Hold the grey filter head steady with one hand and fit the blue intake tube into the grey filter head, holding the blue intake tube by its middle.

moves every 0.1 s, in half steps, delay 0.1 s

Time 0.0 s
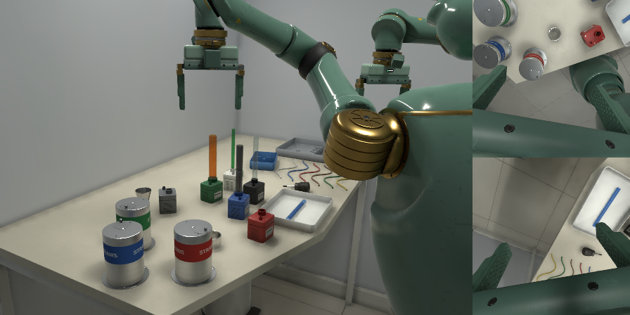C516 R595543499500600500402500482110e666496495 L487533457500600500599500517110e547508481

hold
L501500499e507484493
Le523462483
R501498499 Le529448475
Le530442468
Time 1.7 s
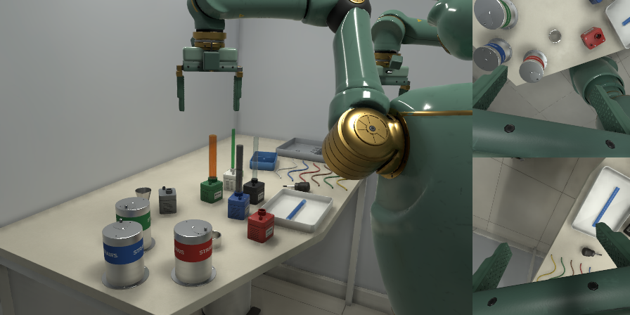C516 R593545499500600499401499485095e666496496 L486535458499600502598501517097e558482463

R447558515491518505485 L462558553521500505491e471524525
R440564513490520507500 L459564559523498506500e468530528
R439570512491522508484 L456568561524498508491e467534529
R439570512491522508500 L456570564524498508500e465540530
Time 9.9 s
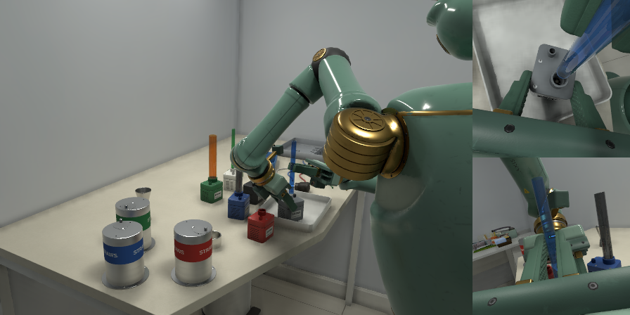C516 R539580496413475457455501589012e648593482 L539607498554576535554500416049e556511482

R492506494
R497506497501500499500
hold
hold
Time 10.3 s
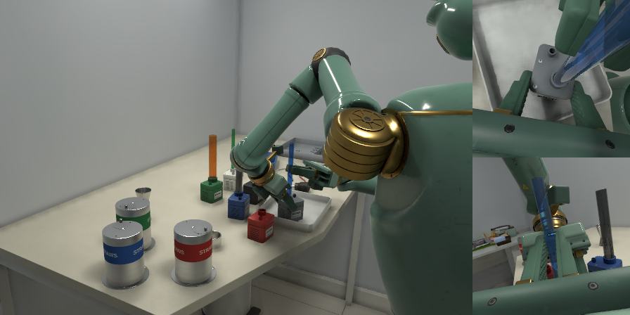C516 R537581496413476456455500589012e646592482 L538607498554576535554500416049e556511482

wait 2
R501500501
hold
R501502499
R500506497
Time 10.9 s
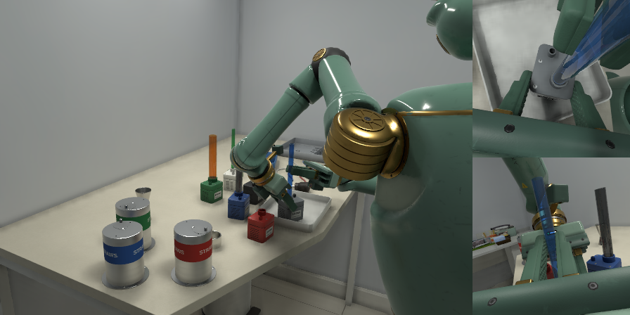C516 R537581496413476456455500589012e646592482 L538607498554576535554500416049e556511482

R501508499
R501510499
R500514500
R499516499501500499500
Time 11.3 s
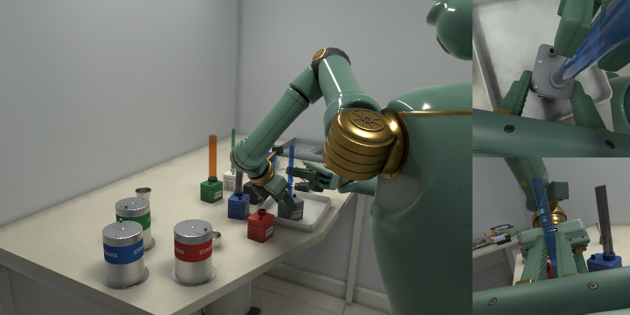C516 R538583496413476456455500589012e646593481 L538608498554576535554500416049e556511482

R499516499
R499518499
R499522499501502496500
hold
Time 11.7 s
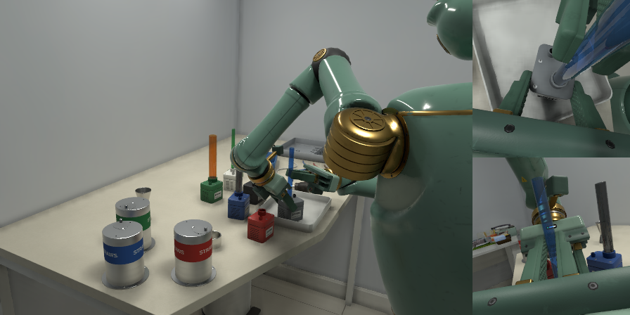C516 R537584496414475456455500589012e646592481 L538608498554577535554500416049e556511482

hold
hold
R500518500
R501520501
R501522501
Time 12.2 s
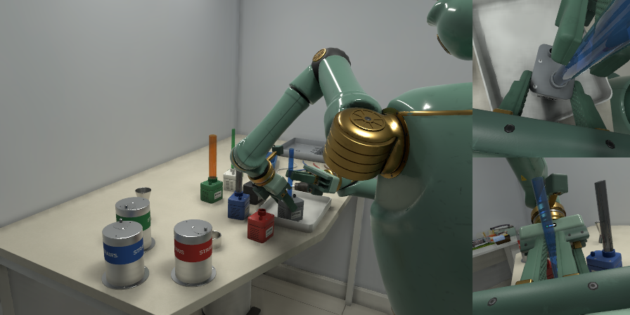C516 R537585495414475456455499589012e646593481 L538608498554576535554500416049e556511482

R501522501
R500522500
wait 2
R501512501
R500502503501500496500
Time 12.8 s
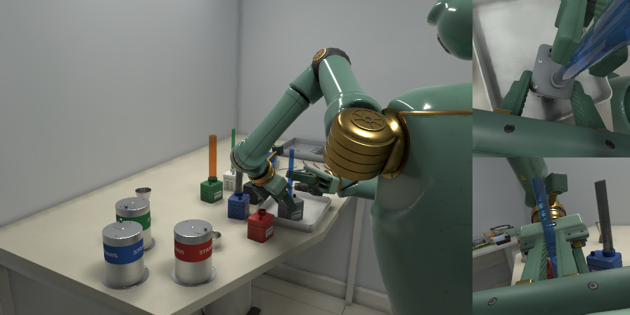C516 R538585496414474456455499589012e645593480 L538608498554576535554500416049e556511482

R500496503
R501492501501500499500
R503492500500500500500
hold
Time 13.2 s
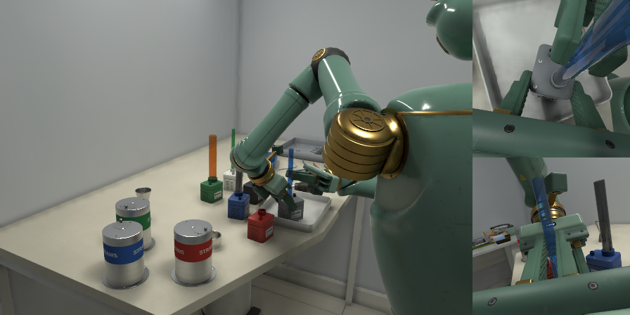C516 R537585496413476456455500589012e646593481 L539607498555576535554500416049e556511482

hold
R500496500500500500531
hold
hold
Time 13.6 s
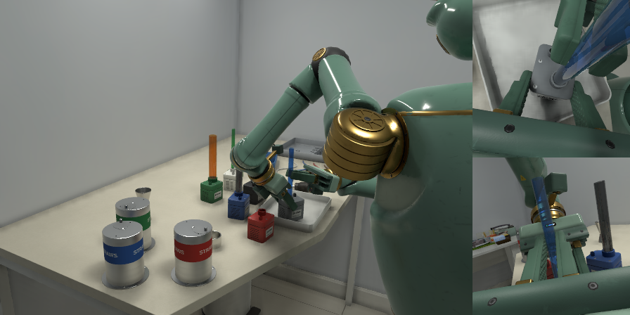C516 R537584496413475456455500589015e646593481 L539607498555576535554500416049e556511482

hold
R503500500
R514502506
R528504515
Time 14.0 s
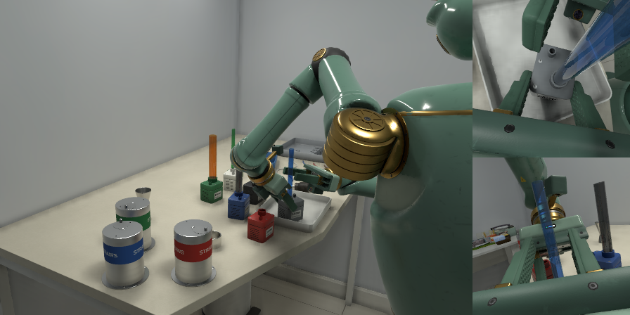C516 R538584496413476456455500589043e646593481 L538607498554576535554500416049e556511482

R548506524
R562506529500498497500 L499496499500498500500
R560508528 L497482497497492500500
R549506522 L492466494496486501500
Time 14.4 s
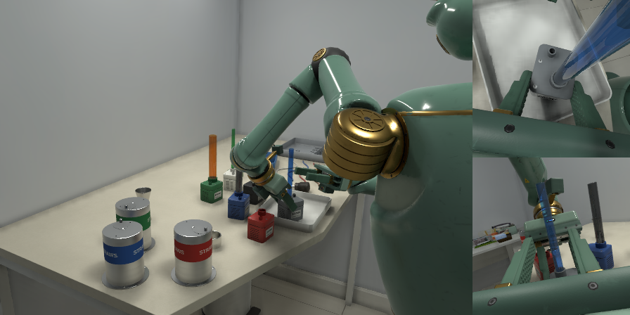C516 R548585502413477456455501589043e653594483 L538607498554576535555500417049e556511482

R527504510 L480450485496478501500
R510500502 L466442477494474503500
L448442469493470501500e489454477
L436450465493468501500e475458480
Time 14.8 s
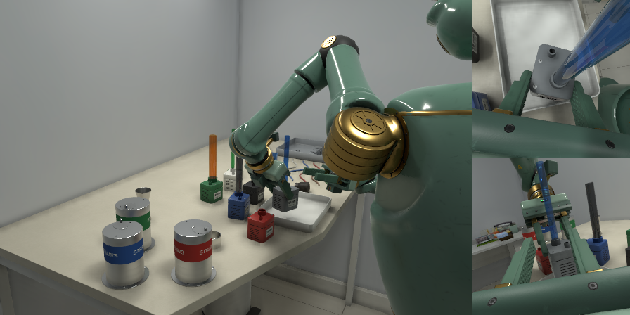C516 R553586504413477456454501589043e658594484 L533597494546579541568498427049e559504479

L423458466496466501500
R499500499 L414466469496468501500
L409478474496468501500
L406486483497468503500
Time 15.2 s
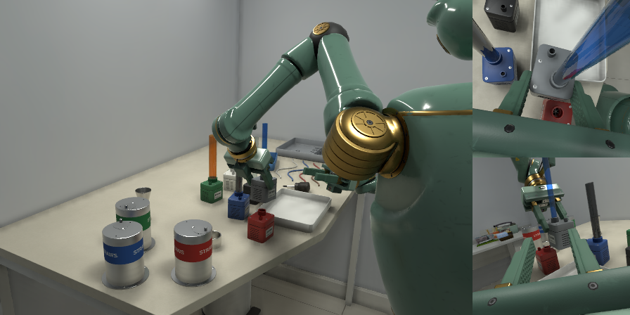C516 R553586504413477456454501589043e658594484 L516588488535581547584496445049e552497475

L401494492499468504500e446514502
L401500501500468503500e446522505
L399508511500468503500e450532509
L401516521500466503500e457542513
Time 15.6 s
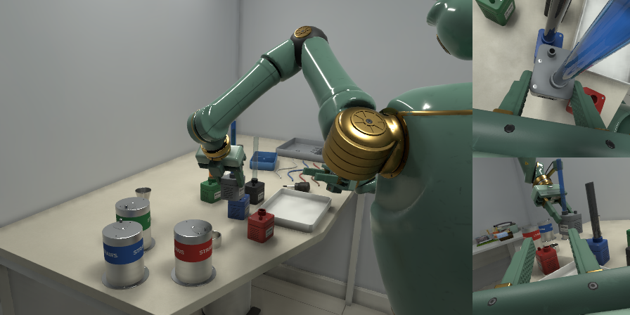C516 R553586504413477456454501589043e658594484 L496588487522582553594496466049e541500476

L405522531500468503500
L407526536503468503500
L413530542504468504500
L418534548504466504500
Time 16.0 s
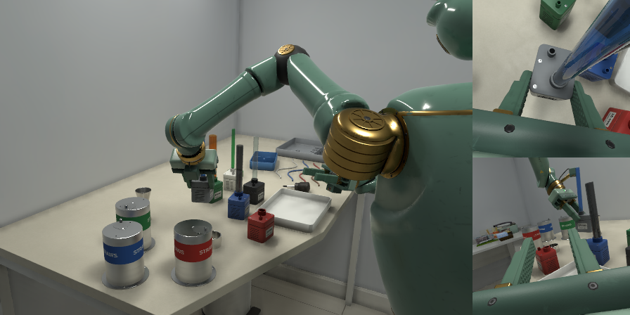C516 R553586504413477456454501589043e658594484 L476593493509582557599497489049e532510479

L427538554506466503500e488570517
L432540554507466504500e490564513
L445538547507470504500
L458534540507474504500
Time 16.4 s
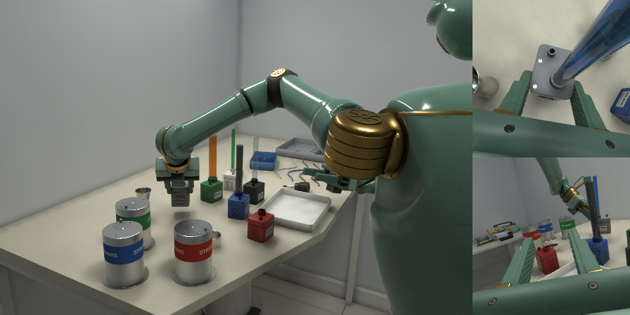C516 R553587504413477456454501589043e658594484 L461601504493580560599499512049e529524482

L473530532507480502500
L483526525504484501500
L490520515504490501500
L497514508503494503500
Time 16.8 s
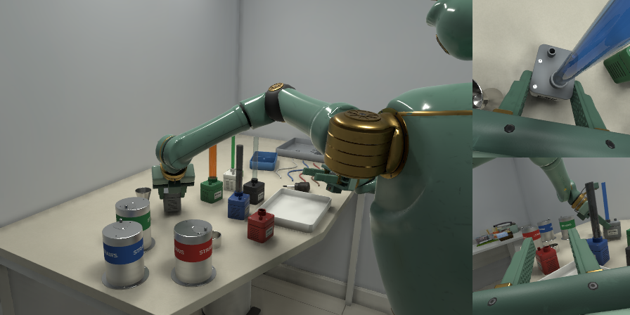C516 R553586504413477456454501589043e658594484 L455607510484578561597499526049e528533483

L497508503
L501504501
L500504500
hold
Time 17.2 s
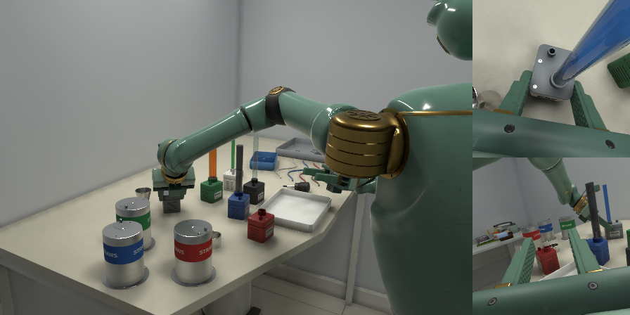C516 R553586504413477456454501589043e658594484 L455608511482577562596500528049e529535483

L500504500499500499500
hold
L501504499499500499519
hold
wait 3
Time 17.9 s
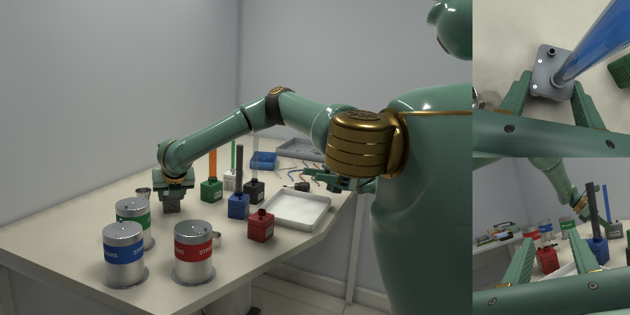C516 R553586504413477456454501589043e658594484 L455609511483577562596500528049e529535483

hold
L501498499
L504488493
L506478486
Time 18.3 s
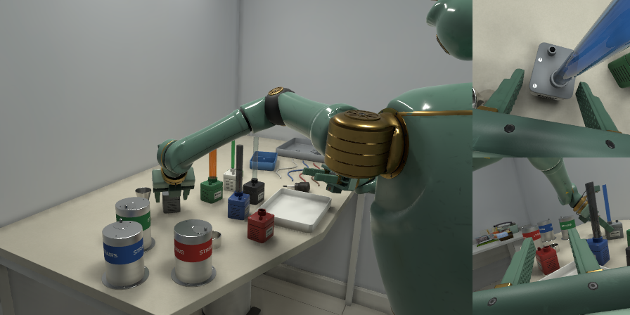C516 R553586504413477456454501589043e658594484 L455609511483577561596499528068e528535483

L510466476
L513454465
L518444458
L521442455e510444493
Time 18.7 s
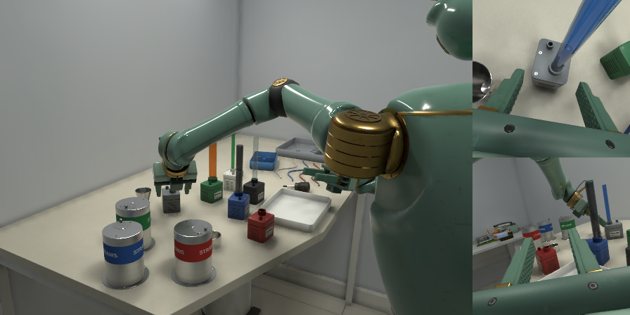C516 R553586504413477456454501589043e658594484 L457601505483577561596500528068e530530483

L518450461
L512464472
L507482485
L503492494
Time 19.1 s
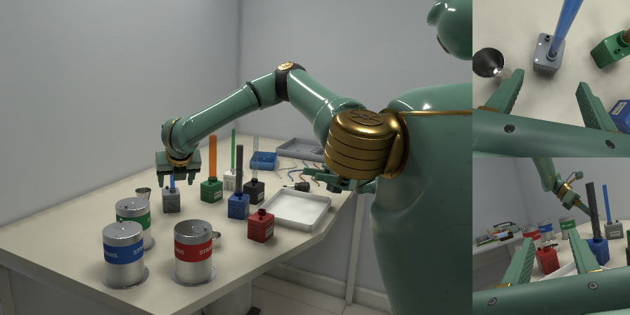C516 R553586504413477456454501589043e658594484 L460592498483577562596500528068e532520482

hold
hold
hold
hold
